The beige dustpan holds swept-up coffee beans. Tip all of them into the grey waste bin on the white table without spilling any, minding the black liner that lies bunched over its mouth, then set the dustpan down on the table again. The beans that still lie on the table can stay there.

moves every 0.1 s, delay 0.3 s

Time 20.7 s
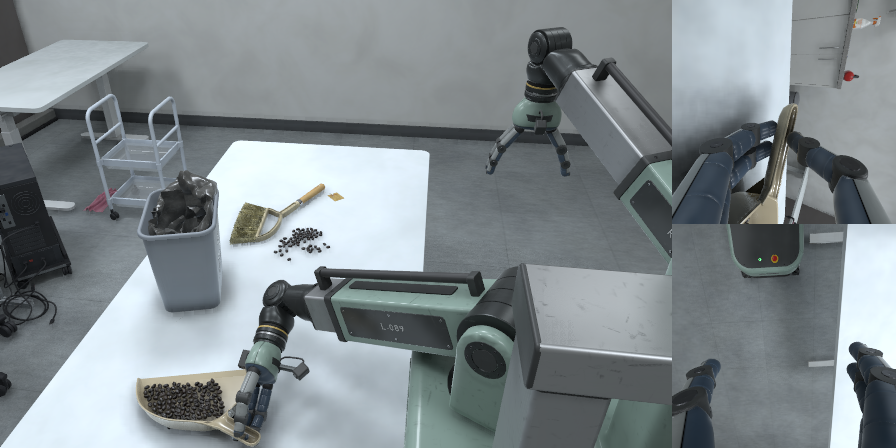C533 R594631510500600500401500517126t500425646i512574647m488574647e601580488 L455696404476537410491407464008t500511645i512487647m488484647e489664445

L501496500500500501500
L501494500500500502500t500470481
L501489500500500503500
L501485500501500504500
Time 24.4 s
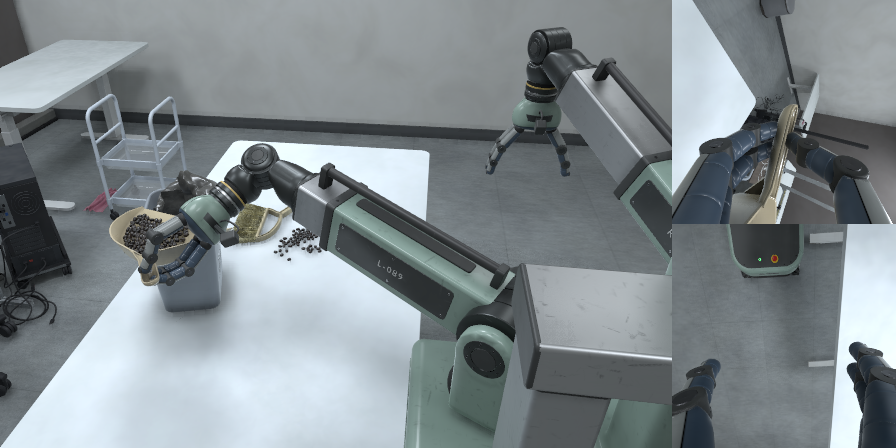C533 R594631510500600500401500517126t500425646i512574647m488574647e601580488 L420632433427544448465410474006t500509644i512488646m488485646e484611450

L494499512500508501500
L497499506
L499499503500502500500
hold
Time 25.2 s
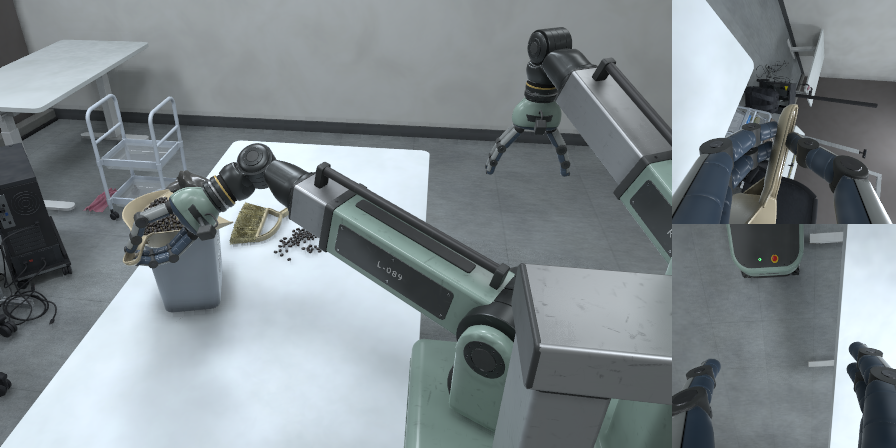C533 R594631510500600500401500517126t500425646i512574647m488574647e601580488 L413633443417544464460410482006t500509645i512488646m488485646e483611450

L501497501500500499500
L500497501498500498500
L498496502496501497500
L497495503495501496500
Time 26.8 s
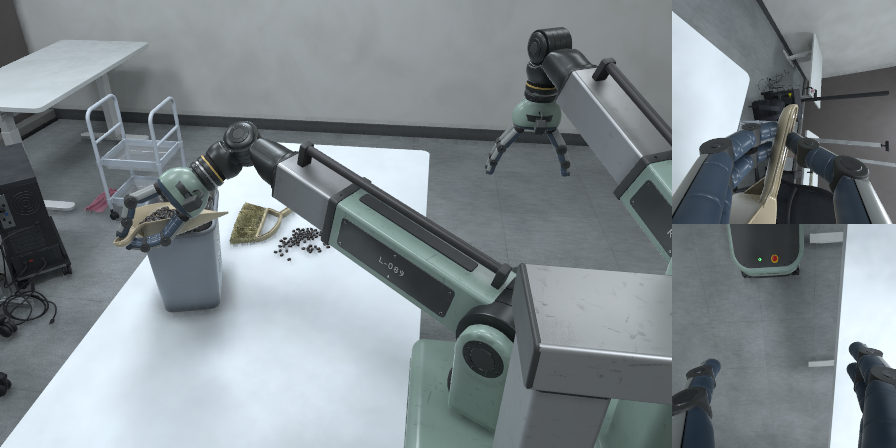C533 R594631510500600500401500517126t500425646i512574647m488574647e601580488 L410627447422546457449414501006t500509645i512488646m488485646e476604458

L498490506495501498500
L498490506494501498500
L498490506494501499500
L498489507494501499500
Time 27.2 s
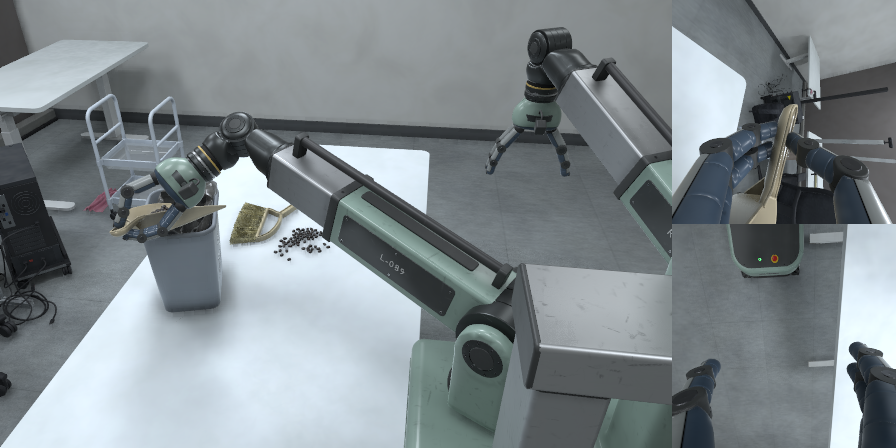C533 R594631510500600500401500517126t500425646i512574647m488574647e601580488 L409623449423545454447416507006t500509645i512488646m488485646e474602462

L499489507495501500500
L499489507495500500500
L499489507495500500500
L499489508494501500500
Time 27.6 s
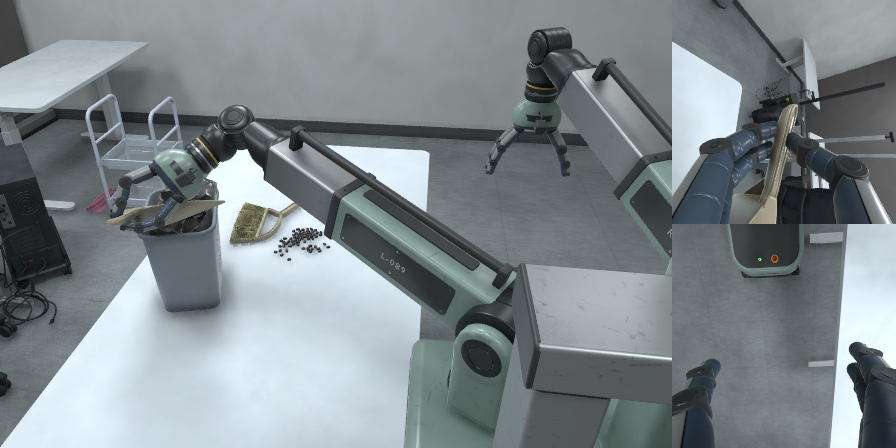C533 R594631510500600500401500517126t500425646i512574647m488574647e601580488 L408620452423542452446417514006t500509645i512488646m488485646e473600465

L499489508494501500500
L499489508494501500500
L499489508494501500500
L500489509494501500500
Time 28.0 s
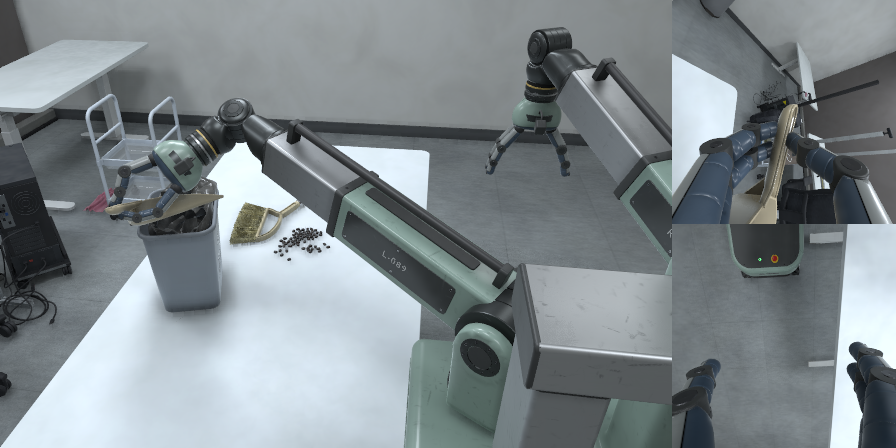C533 R594631510500600500401500517126t500425646i512574647m488574647e601580488 L407617454423539449446418520006t500509645i512488646m488485646e472599469

L500488511493501501500
L501487514492502501500
L501485516491502502500
L501485517491502502500
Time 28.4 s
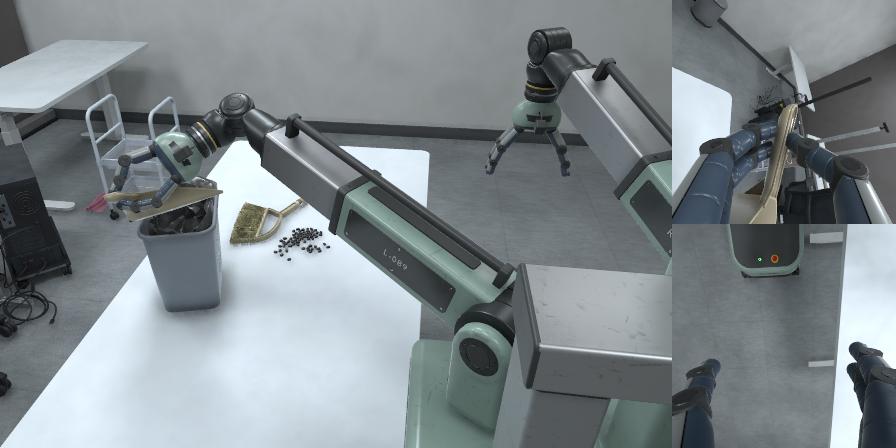C533 R594631510500600500401500517126t500425646i512574647m488574647e601580488 L407613457422535447446420527006t500509645i512488646m488485646e472598473

L501484517490502503500
L502484517490502503500
L502484517490502503500
L503485518490502503500
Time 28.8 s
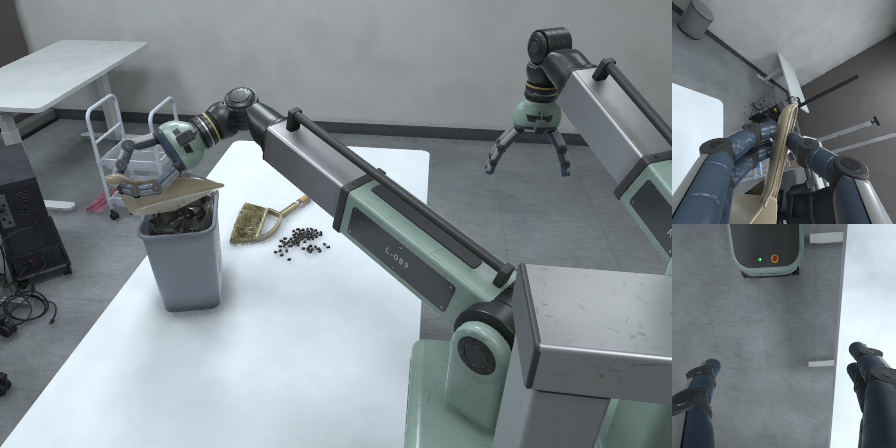C533 R594631510500600500401500517126t500425646i512574647m488574647e601580488 L407608463420527446449423537006t500509645i512488646m488485646e472598479

L504485519489503504500
L506485520489503505500
L507486520490504505500
L508487520491504506500
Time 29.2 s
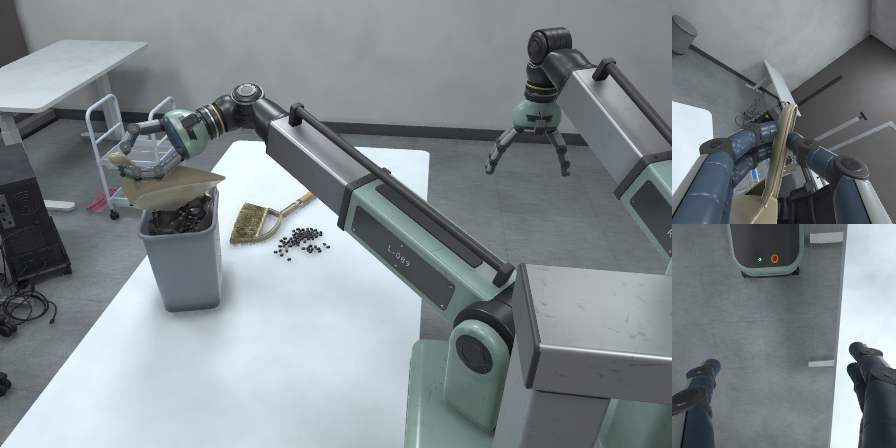C533 R594631510500600500401500517126t500425646i512574647m488574647e601580488 L407603469418516445453426548006t500509645i512488646m488485646e474599485

L508488517491503505500
L507490514493502505500
L505492510495502503500
hold
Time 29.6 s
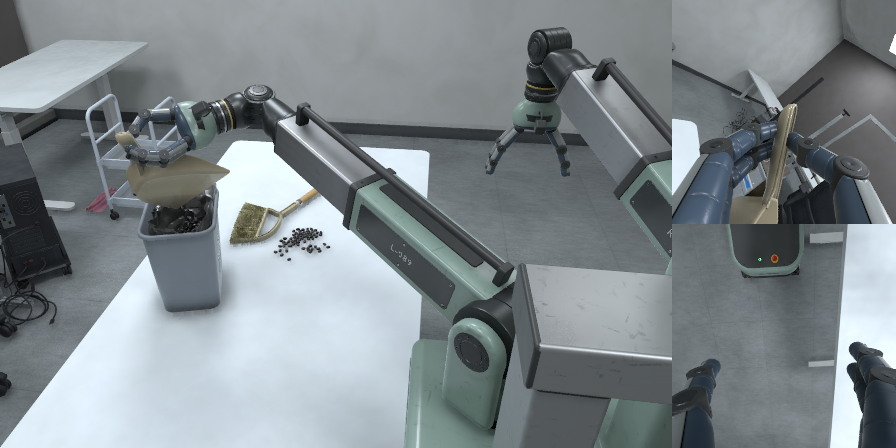C533 R594631510500600500401500517126t500425646i512574647m488574647e601580488 L409598476415504447460430559006t500510645i512488646m488486646e477601489

hold
hold
hold
hold
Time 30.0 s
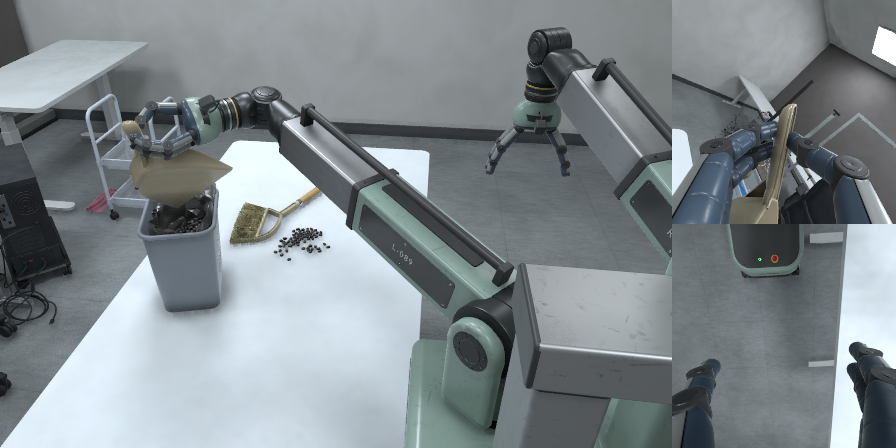C533 R594631510500600500401500517126t500425646i512574647m488574647e601580488 L410596479414500449463432563006t500510645i512488646m488486646e478602491

hold
L500498496502499500500
L499497490504499499500
L497496479509498497500
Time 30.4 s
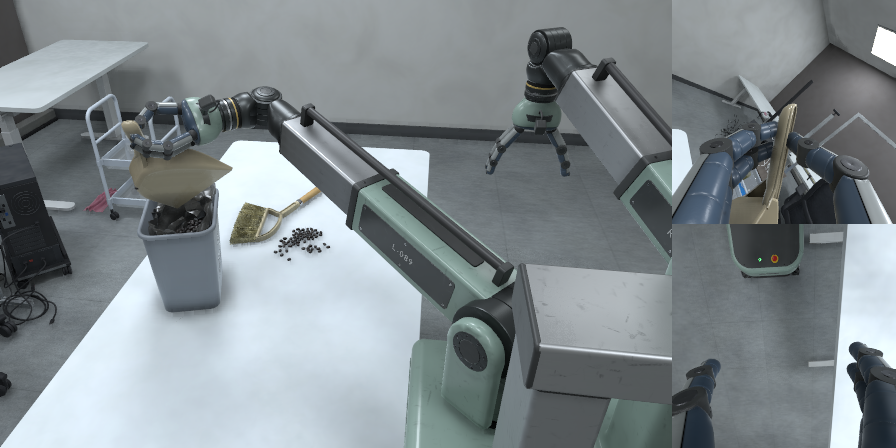C533 R594631510500600500401500517126t500425646i512574647m488574647e601580488 L410596479414500449463432563006t500510645i512488646m488486646e478602491

L496495470513498496500
L497494461516496497500
L500495457518494498500
L507496456518491500500
